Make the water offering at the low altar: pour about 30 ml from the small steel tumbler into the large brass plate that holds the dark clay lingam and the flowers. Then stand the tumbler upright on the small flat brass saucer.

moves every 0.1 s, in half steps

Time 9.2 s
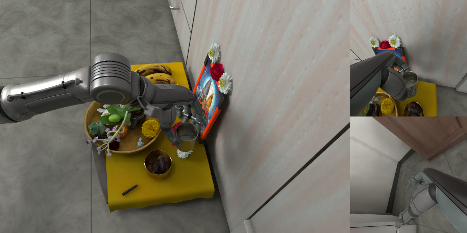C555 R508617126595512530525534409114t518487647i525624648m505625649r485625645l467623622e371619114 L518644341530592474425506435044t518475648i525412649m505413649r486418645l468416630e399624336

L431480561516546498500
L433490557518544499500
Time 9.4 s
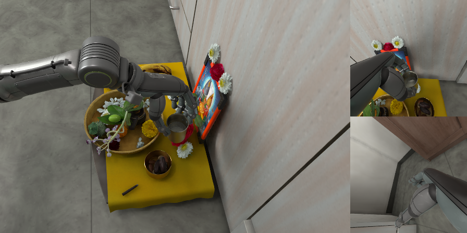C555 R508617126595512530525534409114t518487647i525624648m505625649r485625645l467623622e371619114 L512643346527593474417509445044t518475648i525412649m505413649r485418645l468416630e393620345

L436494553523542497500
L441496548527540498500
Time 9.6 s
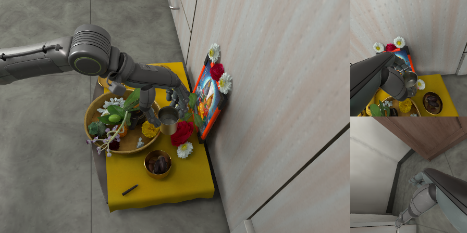C555 R508617126595512530525534409114t518487647i525624648m505625649r485625645l467623622e371619114 L507642351525594477411513457044t518475648i525412649m505413649r485418645l468416630e386615352

L443496544529538498500
L448496541533536497500
